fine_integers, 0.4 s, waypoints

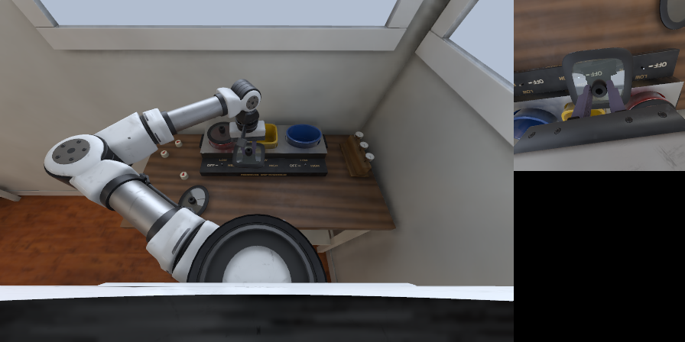R 655 31 954, 0 0 -100, -8 100 0, 27. Base. Head 0 57. Camera 240 0 1454, 54 0 -84, 0 -100 0
65481,3085,95351,1276,-31362,-25,2677,0,0,0,8,9964

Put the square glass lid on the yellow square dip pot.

76022,-1407,97579,1785,-31373,94,38,0,0,0,5,9961
